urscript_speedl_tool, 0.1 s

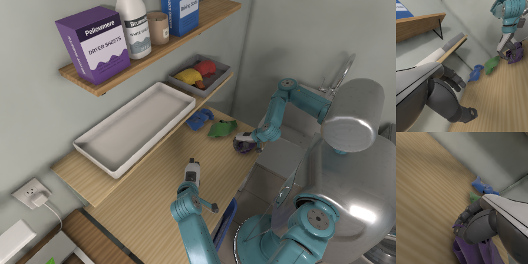R 238 881 664, -2 100 -4, -78 1 63, 0, tips 17 43 122, 21 58 124, 5 56 124. L 5 719 413, 1 91 42, -4 42 -91, 51, tips 15 -14 124, 21 -79 126, 4 -80 125. Base. Camera 1787, 2 75 66, 100 -3 0

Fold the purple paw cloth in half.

speedl(in_tool([0.033, -0.005, -0.100, 0.01, 0.12, -0.03]), a=5) # right
rq_move(255) # right
set_thumb([0.000, 0.000, 0.000]) # right
set_index([0.000, 0.000, 0.000]) # right
set_middle([0.000, 0.000, 0.000]) # right
speedl(in_tool([0.000, 0.000, 0.000, 0.00, 0.00, 0.00]), a=5) # left
rq_move(120) # left
set_thumb([0.000, 0.000, 0.000]) # left
set_index([0.000, 0.000, 0.000]) # left
set_middle([0.000, 0.000, 0.000]) # left
set_base([0.000, 0.000, 0.00])
